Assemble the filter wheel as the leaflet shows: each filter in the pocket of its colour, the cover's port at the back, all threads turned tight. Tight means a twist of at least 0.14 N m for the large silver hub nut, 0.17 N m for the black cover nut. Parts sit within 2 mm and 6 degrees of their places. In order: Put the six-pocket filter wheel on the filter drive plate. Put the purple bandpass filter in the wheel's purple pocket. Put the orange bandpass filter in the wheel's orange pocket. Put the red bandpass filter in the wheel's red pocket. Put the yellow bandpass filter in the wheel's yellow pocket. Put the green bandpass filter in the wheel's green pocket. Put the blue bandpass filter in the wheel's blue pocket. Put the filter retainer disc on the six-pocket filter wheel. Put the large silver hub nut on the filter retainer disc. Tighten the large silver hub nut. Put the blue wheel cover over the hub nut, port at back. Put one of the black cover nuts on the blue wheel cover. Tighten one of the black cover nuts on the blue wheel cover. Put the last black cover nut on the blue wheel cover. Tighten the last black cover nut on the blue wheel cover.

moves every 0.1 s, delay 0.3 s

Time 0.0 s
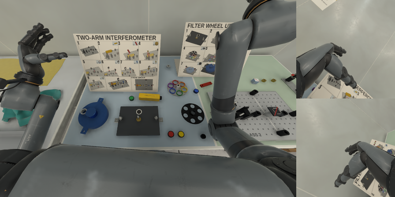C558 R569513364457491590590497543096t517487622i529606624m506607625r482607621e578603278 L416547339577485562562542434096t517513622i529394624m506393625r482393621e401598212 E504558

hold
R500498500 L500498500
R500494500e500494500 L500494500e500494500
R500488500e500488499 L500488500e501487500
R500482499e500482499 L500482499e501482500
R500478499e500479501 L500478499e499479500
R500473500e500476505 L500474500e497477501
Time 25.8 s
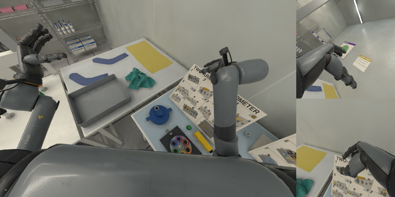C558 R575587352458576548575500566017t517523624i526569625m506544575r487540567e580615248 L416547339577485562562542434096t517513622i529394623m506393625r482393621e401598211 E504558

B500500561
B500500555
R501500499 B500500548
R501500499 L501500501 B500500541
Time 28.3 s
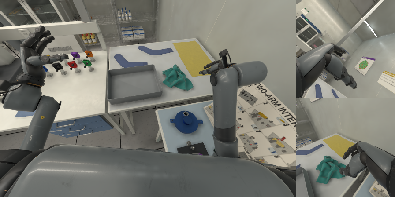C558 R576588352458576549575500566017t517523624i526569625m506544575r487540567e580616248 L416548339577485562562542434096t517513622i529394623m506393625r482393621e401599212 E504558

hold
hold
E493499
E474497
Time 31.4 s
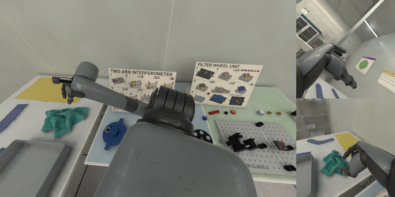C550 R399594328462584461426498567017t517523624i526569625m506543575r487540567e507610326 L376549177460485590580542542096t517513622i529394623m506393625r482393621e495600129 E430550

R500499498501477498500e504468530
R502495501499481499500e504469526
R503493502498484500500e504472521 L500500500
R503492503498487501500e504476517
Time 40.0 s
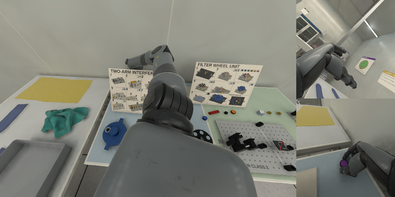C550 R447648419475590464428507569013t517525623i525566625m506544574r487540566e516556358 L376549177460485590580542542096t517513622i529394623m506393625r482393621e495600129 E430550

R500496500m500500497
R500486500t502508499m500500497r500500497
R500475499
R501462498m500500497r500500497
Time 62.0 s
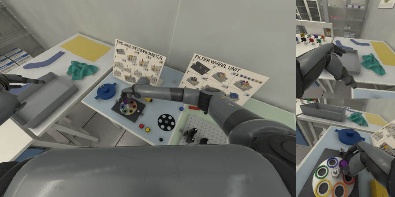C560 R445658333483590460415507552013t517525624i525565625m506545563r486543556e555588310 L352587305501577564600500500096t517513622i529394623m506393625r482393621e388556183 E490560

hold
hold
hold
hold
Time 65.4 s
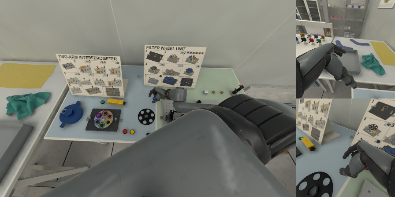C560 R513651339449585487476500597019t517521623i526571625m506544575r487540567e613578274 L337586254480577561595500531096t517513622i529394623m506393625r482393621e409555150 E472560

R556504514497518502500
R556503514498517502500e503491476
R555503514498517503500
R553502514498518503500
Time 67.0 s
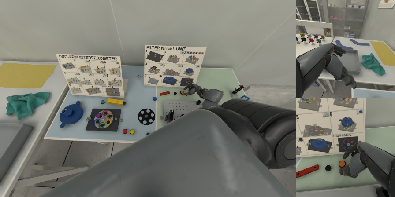C560 R571657356441579516539510592020t517521623i526571625m506544575r487540567e615575251 L337586254480577561595500531096t517513622i529394623m506393625r482393621e409555150 E472560

R498511503
R500509501
R500505500
hold
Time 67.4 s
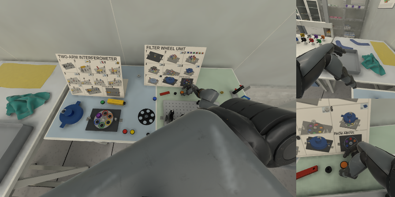C560 R569662359441579516539510592026t517517623i526576625m506544575r487540567e613579254 L337586254480577561595500531096t517513622i529394623m506393625r482393621e409555150 E472560

R500500500
hold
Rt500504500i500498500
Rt500506500i499495500
hold
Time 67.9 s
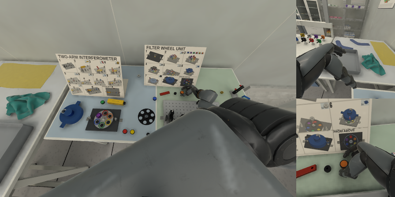C560 R569663359441579516539510592026t517517623i526576625m506544575r487540567e612580254 L337586254480577561595500531096t517513622i529394623m506393625r482393621e409555150 E472560

Rt500504500i499495500
Rt500504500i499495500
hold
Rt500504500i500495500
Rt500504500i500498500
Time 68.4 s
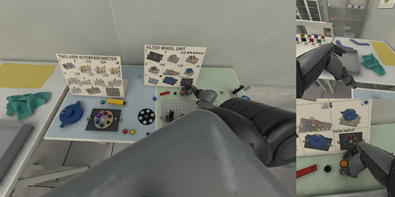C560 R569663359441579516539510592018t517523623i526570625m506544575r487540567e612580254 L337586254480577561595500531096t517513622i529394623m506393625r482393621e409555150 E472560

Rt500503499i500497499
Rt501506498i500493498m500500497r500500497
R501500500t501507498i500492497
R501499500t501508499i499491498m500500497r500500497
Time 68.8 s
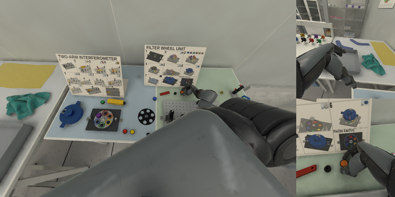C560 R569663359441579516539510592014t517525624i525567625m506544575r487540567e612580254 L337586254480577561595500531096t517513622i529394623m506393625r482393621e409555150 E472560

R500495500t501508499m500500497r500500497
R497485500t501505499i500496499m500500497r500500497
R493477499m500500497r500500497
R477479496500497500500m500500497r500501498e506488502
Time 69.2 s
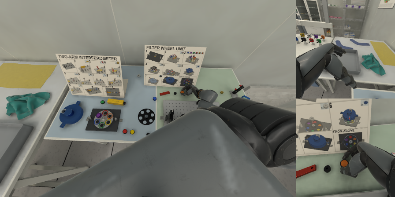C560 R569662359441579516539510592013t516525623i525566625m506544571r487540563e613580254 L337586254480577561595500531096t517513622i529394623m506393625r482393621e409555150 E472560

R459485492500495500500r500501498
R449491491500494500500i499495499r500501499
R447496491500494500500t501506499i499493499m500501498r500501499
R447498491500493500500t501508499r500501498
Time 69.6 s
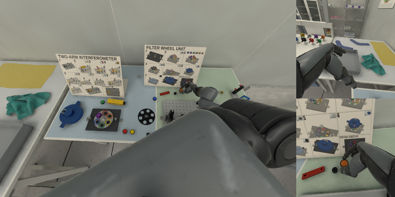C560 R560654357440579514535510593013t516525623i525566624m506544567r487541560e614576254 L337586254480577561595500531096t517513622i529394623m506393625r482393621e409555150 E472560

R448498491499493501500t501504499i500495499e491517512
R448498491499494501500r500500499e490518514
R447498491500494500500t502505499r500500501e488520515
R448498491500493500500m500500501e485521515
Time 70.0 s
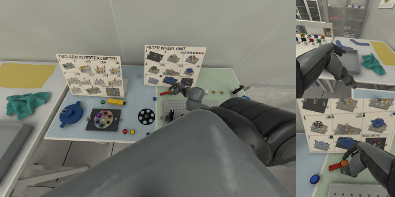C560 R537652353439579508526510596013t516526623i525566625m506545566r487542558e611584257 L337586254480577561595500531096t517513622i529394623m506393625r482393621e409555150 E472560

R447498490500493500500t501507499i499494498e483522516
R448498488500494500500t501506499i500495498e481522515
R449498485500494501500t501505500i500496499e480521514
R450498483500493501500
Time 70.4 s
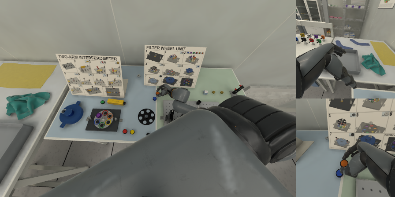C560 R513652348439579502517510598014t517525623i525566625m506545566r487542559e604594263 L337586254480577561595500531096t517513622i529394623m506393625r482393621e409555150 E472560

R451498480500493500500t501506499i499494499
R452498477500494500500t501507498i499492498m500500499r500500499
R453498475499494500500t501504499i500495499e474518506
R454498474499494500500r500499500e474516507
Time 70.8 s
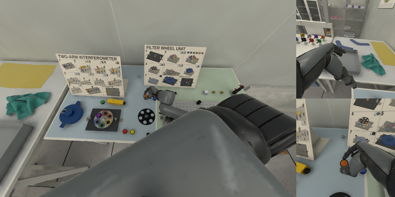C560 R491651341439579497507510599014t517525624i525566625m506545566r487542559e594603268 L337586254480577561595500531096t517513622i529394623m506393625r482393621e409555150 E472560

R454498474500494500500m500499501r500500501e473515506
R454498474500493501500
R454497474500493501500t501505499
R454498473500494500500
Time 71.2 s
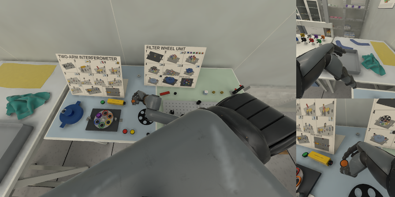C560 R470650329439579491499510599014t517525623i525566625m506545566r487542558e582611270 L337586254480577561595500531096t517513622i529394623m506393625r482393621e409555150 E472560

R454498473500494500500e465511505
R454498473500494500500e466509507
R457499475500494500500i500495499
R469505482499495500500
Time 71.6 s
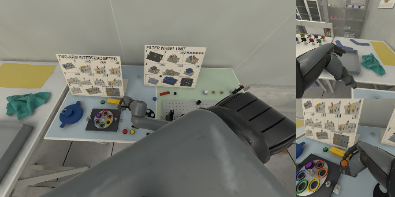C560 R450649317440579485489510599013t517525623i525566625m506544567r487542559e567617272 L337587254480577561595500531096t517513622i529394623m506393625r482393621e409555150 E472560

R483511490
R494509496t501506499i499494498
Rt501505499i500495499m500501499r500500499
hold
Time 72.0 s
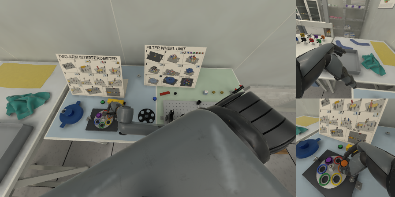C560 R436652309442579481483511598013t517525623i525566625m506544567r487542559e556619272 L337586254480577561595500531096t517513622i529394623m506393625r482393621e410555150 E472560

Rr500499500
R500502500m500500501r500500501
R500507499501500500500
R500512499
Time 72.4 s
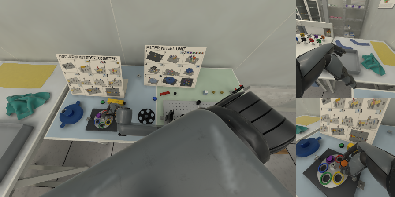C560 R436652309442579481483511598014t517525623i525566625m506545566r487542558e556619272 L337586254480577561595500531096t517513622i529394623m506393625r482393621e409555150 E472560

R500512499
R500510500
hold
hold
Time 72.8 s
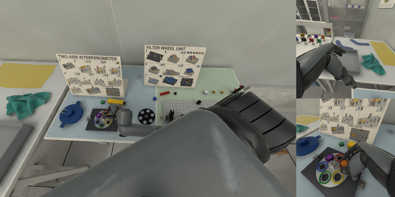C560 R436656308442579482483510598014t517525623i525566625m506545567r487542559e556619271 L337586254480577561595500531096t517513622i529394623m506393625r482393621e409555150 E472560

hold
hold
R500500500500500499500t501502500i500497500
R500500500501500498500t500499500i500499500
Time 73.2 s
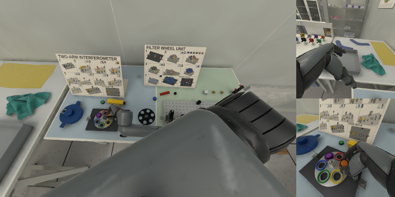C560 R436658308442579482483510598013t517526623i525566625m506545567r487542559e556619271 L337586254480577561595500531096t517513622i529394623m506393625r482393621e409555150 E472560

Ri500501500
Rt500498500i500502500
Rt500498500i500503500
R500497500t500497500
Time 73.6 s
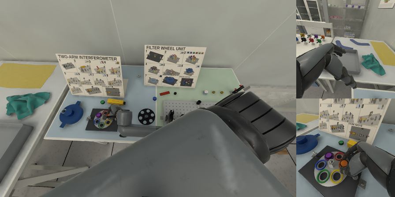C560 R436658308443580482483510598015t517525623i525567625m506545567r487542559e555619271 L337586254480577561595500531096t517513622i529394623m506393625r482393621e409555150 E472560

R500487500e501499505
R503476498500499500500
R515472489500496500500i500501499m500499504r500499503
R528475479500493500500m500500505r500499505
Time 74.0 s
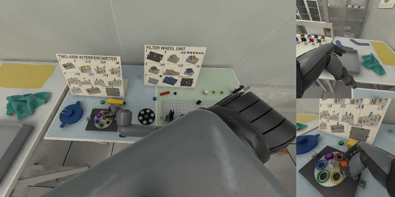C560 R436655308443580482483509598019t517522623i526570625m506545567r487542559e555619272 L337586254480577561595500531096t517513622i529394623m506393625r482393621e409555150 E472560

R537485472499492501500i500501500m500500506r500499505
R542494468499491501500m500500504r500499504e549486492
R543499467499490501500
R541502469499490501500m500500502r500500502
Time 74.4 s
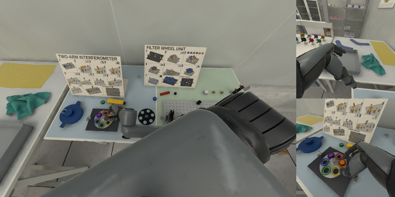C560 R446645300444580477475510596019t517522623i526571625m506544572r487541564e568617269 L337587254480577561595499531096t517513622i529394623m506393625r482393621e409555150 E472560

R537511473499491500500m500500501r500500501
R529521478500493500500e531479493
R517525486e517488495
R507524495499498500500e504497496
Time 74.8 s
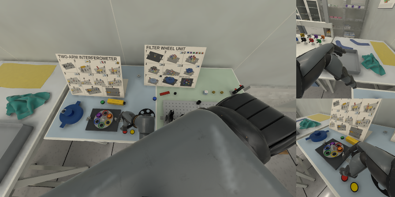C560 R464647287447579469461510592019t517522623i526571625m506544575r487540566e588608265 L337586254480577561595500531096t517513622i529394623m506393625r482393621e409555150 E472560

R502515499499499500500e500500497
R500505500e500500499
Re500501500
hold
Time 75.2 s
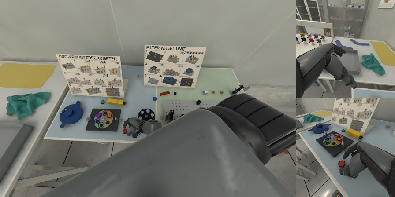C560 R469656283448579466458511590019t517522623i526571625m506544575r487540567e592605263 L337586254480577561595500531096t517513622i529394623m506393625r482393621e409555150 E472560

R499500500t500497500i500503500
R494504502t500495500i501505500
R490509503
R489511503
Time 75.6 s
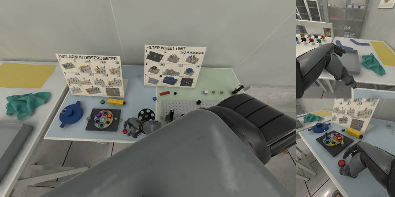C560 R469656283448579466458511590019t517522623i526571625m506544575r487540567e592605263 L337586254480577561595500531096t517513622i529394623m506393625r482393621e409555150 E472560

R492512502
R495511501
R499509500
R500505500
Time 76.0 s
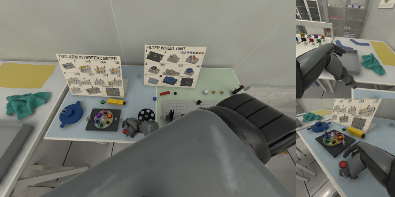C560 R465661284448579466458511590026t517517623i526576625m506544575r487540567e588608264 L337586254480577561595500531096t517513622i529394623m506393625r482393621e409555150 E472560

hold
hold
Rt500503500i500497500
Rt500505500i500495500
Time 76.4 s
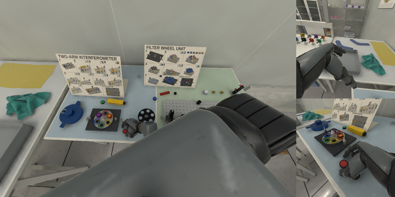C560 R464663284448579467458510590026t517517623i526576625m506544575r487540567e587609263 L337586254480577561595500531096t517513622i529394623m506393625r482393621e409555150 E472560

hold
Rt500504500i500494500
Rt500503500i500494500
Rt500503501i500494500
Rt500503500i500494499
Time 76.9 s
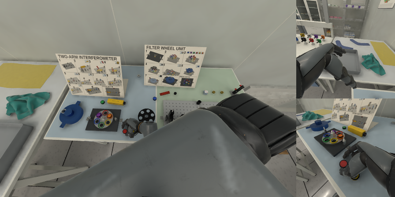C560 R464663284448579467458510590020t517522623i526572625m506544575r487540567e587609263 L337586254480577561595500531096t517513622i529394623m506393625r482393621e409555150 E472560

Rt500504500i500494500
Rt500502499i500497499
Rt500507498i499493498m500500499r500500499
Rt500511497i499489496m500500497r500500497
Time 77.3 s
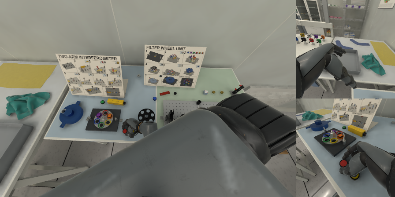C560 R464663284448579466458511590015t517524624i525566625m506544575r487540567e587609263 L337586254480577561595500531096t517513622i529394623m506393625r482393621e409555150 E472560

Rt501513497
R500500501i499489497m500500497r500500497
R500499501t501512498m500500497r500500497
R500495501m500500497r500500497
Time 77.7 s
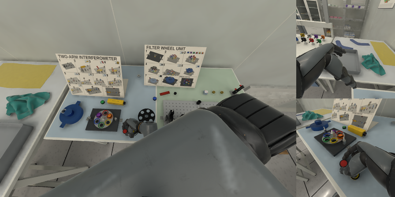C560 R464663284448579466458511590014t517524623i525565624m506544572r487540564e587609263 L337586254480577561595500531096t517513622i529394623m506393625r482393621e409555150 E472560

R500485500t501508499i499493498m500500497r500500497
R498475501t502504499i500495499m500500497r500500497e503497508
R491466506500501500500m500500497r500501498e496501514
R483463513500502500500e487507517
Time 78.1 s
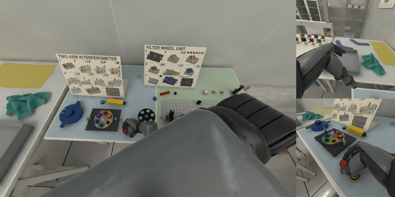C560 R464660284448579466458511590013t516525623i525565625m506544569r487540561e588608263 L337586254480577561595500531096t517513622i529394623m506393625r482393621e409555150 E472560

R473472522500502500500t501506499r500501500
R465486529500503500500t501505500
R460495532500504500500m500500501
R460498533500504500500t501506499i499494498e456513521
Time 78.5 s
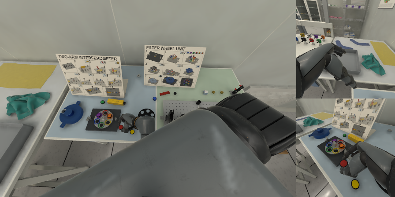C560 R457647290447579468460511591014t517524623i525566625m506544566r487541559e582611271 L337586254480577561595500531096t517513622i529394623m506393625r482393621e409555150 E472560

R461499533500504500500t501508498i499493498m500500499r500501499e457508522
R462500532500504500500t502509498i500492498m500501498e458505519
R465504529500504500500t502510498i499491498r500501498e462502514
R471510524501504500500t502511498i499489497m500501498e468501510
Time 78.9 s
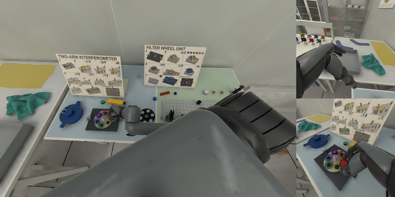C560 R440645304446579471466511593014t516524624i525565625m506544566r487542559e563617280 L337586254480577561595500531096t517513622i529394623m506393625r482393621e409555150 E472560

R483516515
R494518506
R500512501
Rt502509498i499490497
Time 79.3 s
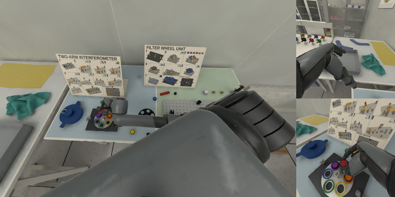C560 R427649314445579473470511595014t516525623i525565625m506545564r486543557e550617284 L337587254480577561595500531096t517513622i529394623m506393625r482393621e410555150 E472560

R501501500t502505499i499494498
Rt502504499i499495498m500499501r500500501
R500502500t502505499m500499502
R501508499499500501500i500495499r500499502
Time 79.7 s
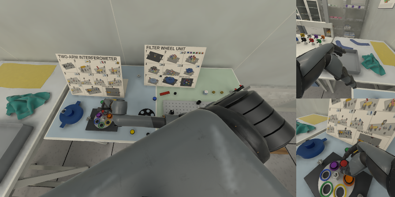C560 R427652315445579474470510595014t516525623i525565625m506545564r486543557e549617284 L337586254480577561595500531096t517513622i529394623m506393625r482393621e409555150 E472560

R501513499m500500502
R500513500
R499508500
R499504500
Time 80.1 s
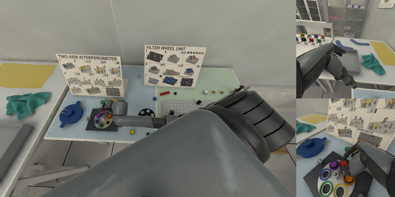C560 R427656315444578473470511595014t517524623i525566625m506544566r487542559e549618283 L337586254480577561595500531096t517513622i529394623m506393625r482393621e409555150 E472560

R499501500
hold
hold
Lm500501500
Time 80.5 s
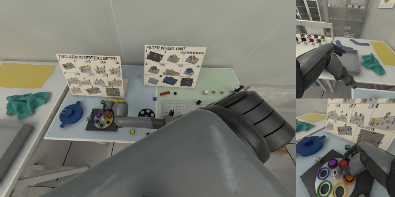C560 R427658315444578473470511595014t517524623i525566625m506545566r487542559e549618282 L337586254480577561595500531096t517513622i529394623m506393625r482393621e409555150 E472560

Lm500515500r501508501
Lm500547486r503537497
Li500501500m500555466r505562472
Lm500543454r504556453
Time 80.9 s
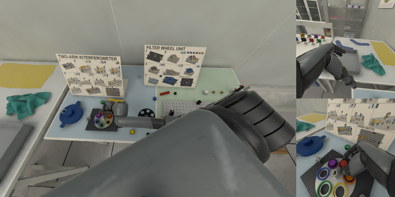C560 R427658315444578473470511595014t517524623i525566625m506545566r487542559e549618282 L337586254480577561595500531096t517513622i529394623m506397625r482395621e409555150 E472560

Lm500519464r502529451
hold
Lr500500490
Lr500499497
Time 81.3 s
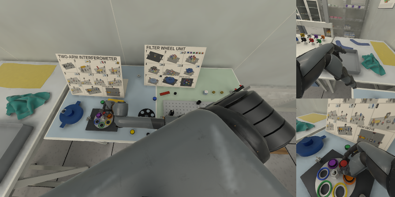C560 R427658315444578473470511595014t517524623i525566625m506545566r487542559e549618282 L337586254480577561595500531071t517513622i529395624m506454581r487460579e409555150 E472560

hold
L501501502
L503504505501501499500r500500499e499507502
L505506508501502498500e498512504
L508509512501502497500e497515505
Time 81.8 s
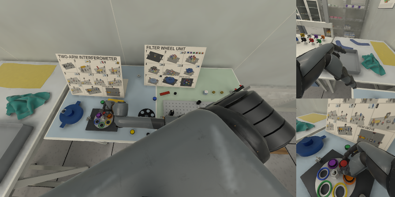C560 R427658315444578473470511595014t517524623i525566625m506545566r487542559e549618282 L337587254480577561595500531071t517513622i529395624m506456575r487459567e409555150 E472560

L511511517502503497500e496518508
L514512523503505496500e495521510
L518513528503506495500e493524514
L522513533502507495500e491526518
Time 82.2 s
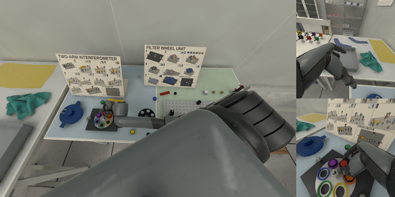C560 R427658315444578473470511595014t517524623i525566625m506545566r487542559e549618282 L341590260485576563596495528071t517513622i529395624m506456575r487460567e408562153 E472560

L527512539503509495500e491528522
L532510544503511495500e490528526
L537507549503513495500e488528530
L543504552503515496500e488526533
